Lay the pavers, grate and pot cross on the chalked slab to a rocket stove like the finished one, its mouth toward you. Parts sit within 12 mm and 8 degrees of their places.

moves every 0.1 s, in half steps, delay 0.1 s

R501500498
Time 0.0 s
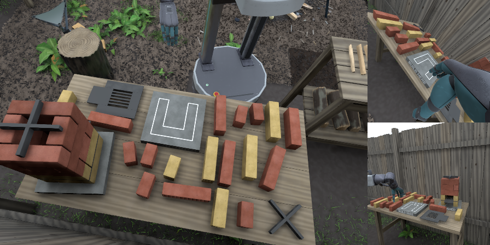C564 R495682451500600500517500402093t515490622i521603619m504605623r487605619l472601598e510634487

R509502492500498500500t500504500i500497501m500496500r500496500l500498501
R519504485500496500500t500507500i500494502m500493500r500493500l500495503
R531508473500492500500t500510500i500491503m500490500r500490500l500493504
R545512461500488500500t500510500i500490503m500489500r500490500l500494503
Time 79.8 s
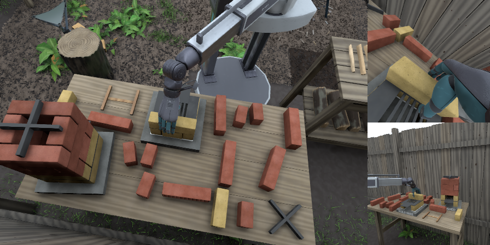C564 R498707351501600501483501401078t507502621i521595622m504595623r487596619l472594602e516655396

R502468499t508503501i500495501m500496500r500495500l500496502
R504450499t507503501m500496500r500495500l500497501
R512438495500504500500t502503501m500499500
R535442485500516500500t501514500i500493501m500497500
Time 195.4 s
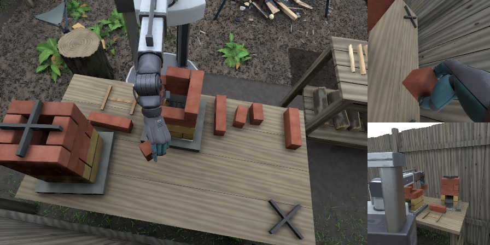C564 R483684317466591475559500419045t516516622i521576623m504576623r488575620l472600599e481638375

R525432549500536500500
R525434549500536500500
R524440548502536501500
R523444550502538501500
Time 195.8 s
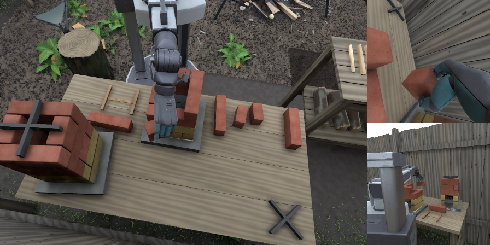C564 R488670328461591485535500406045t515516622i521576623m504576623r487576619l472600599e492627386

R524450548500536500500
R525460549502536501500
R525478549502536501500
R524496546501534502500
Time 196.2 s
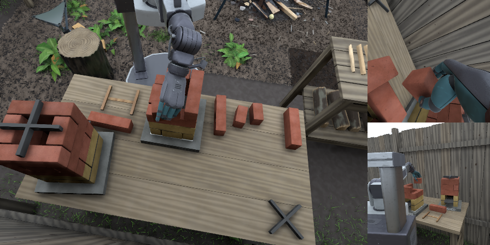C564 R494660340458591497507500400045t515516622i521576623m504576623r487576619l472600599e504618393

R517528536502528501500
R512554524502520501500
R507554512502510501500
R503540505
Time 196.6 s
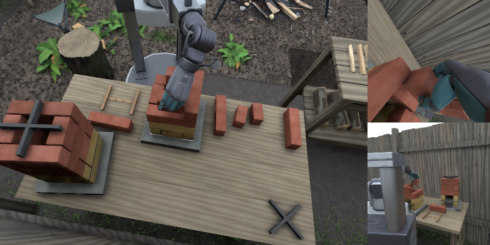C564 R498665349458591506485499401045t515516622i521576623m504576623r487576619l472600599e512623398

R500520500
Rt500525494r500497500
hold
hold
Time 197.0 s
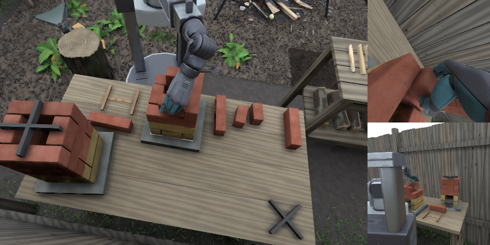C564 R498671350458591507484500401045t514516622i521576623m504576623r487576620l472600599e512628398

R501506502500502500500
R503516505501504498500
R503520505502504499500
R503518503
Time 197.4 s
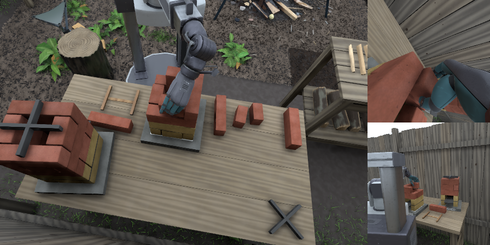C564 R498674351459591508482501402045t514516622i521576623m504576623r487576620l472600599e513629398

R502512501500502500500t502525493r500496499
R500506500
R500502500
hold
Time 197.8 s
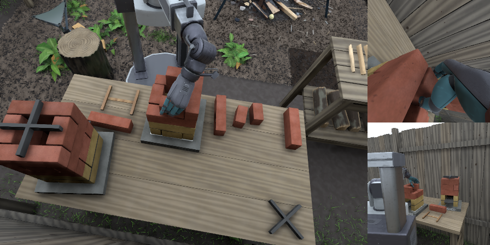C564 R498677351459591509481501402045t514516622i521576623m504576623r487576619l472600599e513632398

hold
hold
Rt496493500i500507500m500509501r500511500l499497502
Ri499511500m500511501r501511500
Ri499511500m501511501r502511500l500497502
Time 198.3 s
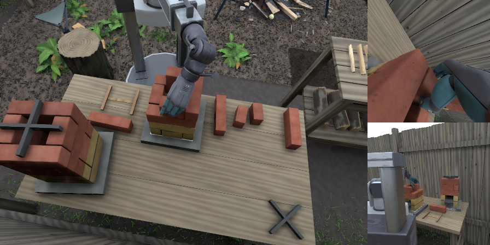C564 R499677351459591508481501402050t513514622i521579623m504579624r487581619l471599600e513632399

R498502499t498493499i499510499m500510500r500510499l501496502
Rt499493499i501507499m500508499r499507500
Rt499492500m500507499r499505500
Ri501501500m500504499r500503500
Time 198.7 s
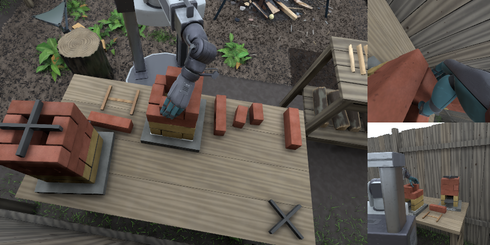C564 R499677351459591509481501402072t510505621i520591622m504592624r487593619l472595602e513632399

Rr500502500
hold
hold
R499486498t505503500i500498501m500497500r500495500l500497501
R499470498t505504500m500496500l500496502
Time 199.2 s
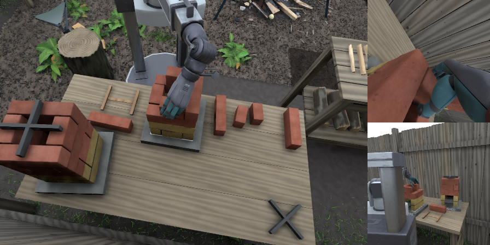C564 R498677351459591509481501402077t510501622i521591622m504595623r487595619l472594602e513632399

R496454499l500497501
R487442501501500498500i500498500m500501499
R459448505500502494500t501508500i500495501m500499500
R429462509497502489500t500499500i501500500m499500500
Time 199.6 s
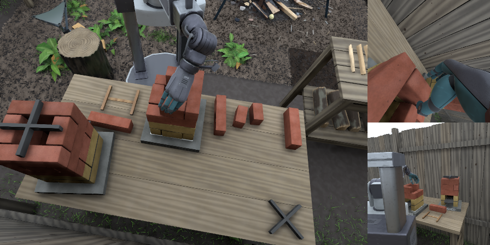C564 R496666352460591509481501402070t515505622i521588623m504592623r488590619l472591604e512624399

R408492509496500484500t500499500i500502500m500497500
R404524510496500484500
R406542508498500487500
R406550508498500487500
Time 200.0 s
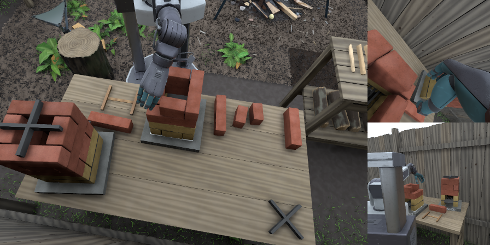C564 R477667354471595506481501402069t515506622i521589623m504590623r488590619l472591604e493622402

R410554507498502487500
R414556509496502486500
R414560509496500486500
R414560509497500489500
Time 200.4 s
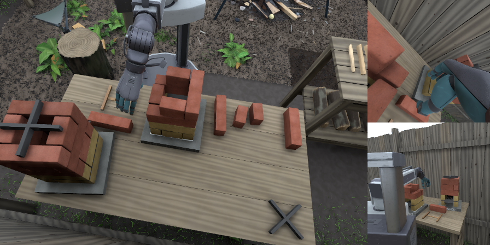C564 R458679356482598504480501402069t515506622i521589623m504590623r488590619l472591604e473630406

R416560511497502489500
R418560512497502489500
R419566514497500489500
R427570516497500489500
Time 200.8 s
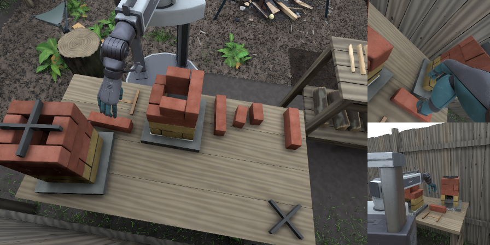C564 R439693359491600502480500402069t515506622i521589623m504590623r488590619l472591604e455641409

R435574517497502489500
R444580515498502491500
R459578511500500494500
R473574507499500496500
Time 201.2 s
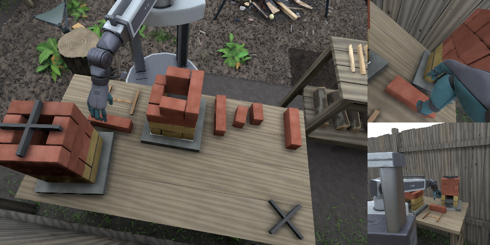C564 R426710362499600500479500402069t515506622i521589623m504590623r488590619l472591604e440655412

R487556502
R496540499
R501520498
hold
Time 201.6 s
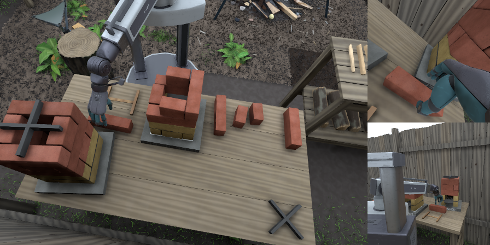C564 R423721363501600500480500402069t515506622i521589623m504590623r488590619l472591604e435665413

R501500498
hold
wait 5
R502512499t500501500r500498500l500498501
R502522501t501506500i500497500m500498500
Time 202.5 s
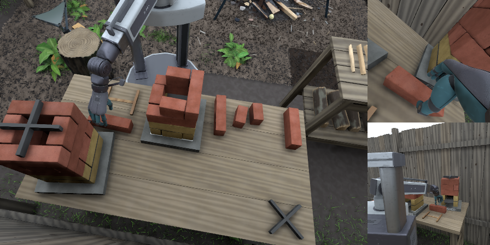C564 R423722363500600500479500402069t515506622i521589623m504590623r488590619l472591604e436666413

R499524502t500501500i500499500l500499500
R499524502t500504500i500498500
R501524498499500502500t500498500i500501500
R501524498
